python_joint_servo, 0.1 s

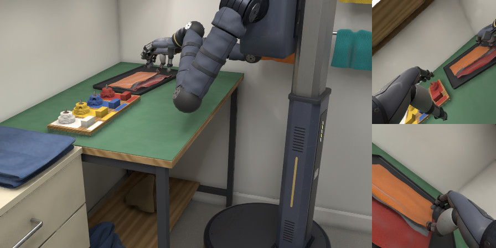R joints 29 15 -22 77 9 -42 16, 707 -192 46, 37 2 -93, 92 10 37, 32, tips 15 23 124, 21 71 125, 4 71 125, -12 71 121, -28 73 109. L joints 19 24 -45 136 -15 -93 49, 468 105 168, 38 1 -93, -92 -4 -38, 95, tips 15 8 124, 22 -102 125, 3 -102 125, -12 -102 122, -28 -101 104. Torso joints 726. Base. Camera -512 1481 596, 49 -79 -38, -85 -53 0
right.servo_j([0.511, 0.269, -0.385, 1.341, 0.150, -0.739, 0.284])
right.gripper.move(0.032)
right.move_thumb(0.015, 0.023, 0.124)
right.move_index(0.021, 0.071, 0.125)
right.move_middle(0.004, 0.071, 0.125)
right.move_ring(-0.012, 0.071, 0.121)
right.move_little(-0.028, 0.073, 0.109)
left.servo_j([0.328, 0.424, -0.784, 2.369, -0.261, -1.616, 0.862])
left.gripper.move(0.095)
left.move_thumb(0.015, 0.008, 0.124)
left.move_index(0.022, -0.102, 0.125)
left.move_middle(0.003, -0.102, 0.125)
left.move_ring(-0.012, -0.102, 0.122)
left.move_little(-0.028, -0.101, 0.104)
torso.move(0.726)
base.move(0.000, 0.000, 0.000)

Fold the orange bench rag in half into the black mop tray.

right.servo_j([0.499, 0.273, -0.384, 1.352, 0.149, -0.740, 0.286])
left.servo_j([0.330, 0.423, -0.783, 2.375, -0.257, -1.633, 0.853])
left.gripper.move(0.096)
left.move_thumb(0.015, 0.009, 0.124)
left.move_index(0.021, -0.102, 0.126)
left.move_middle(0.004, -0.102, 0.125)
left.move_little(-0.028, -0.102, 0.104)
